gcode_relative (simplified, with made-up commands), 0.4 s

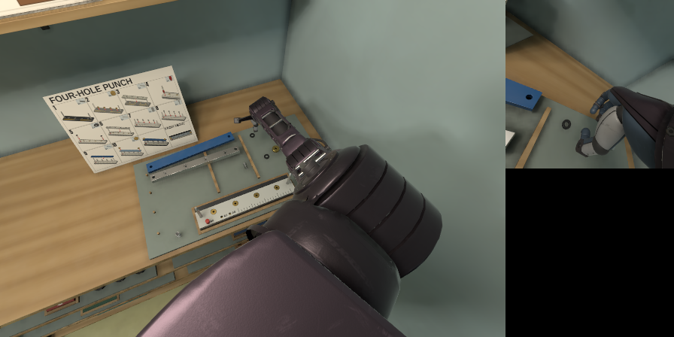R 481 -495 101, 0 0 -100, 73 -68 0, 17, tips 13 18 90, 14 59 91, 5 36 62, -8 34 55, -17 33 50. Base. Head -48 60. Camera 95 -53 784, 33 -37 -87, -75 -67 0

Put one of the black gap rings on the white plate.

G91 G1 X11.8 Y-2.4 Z-6.0 A0.3 B0.0 C-4.1 S17.8
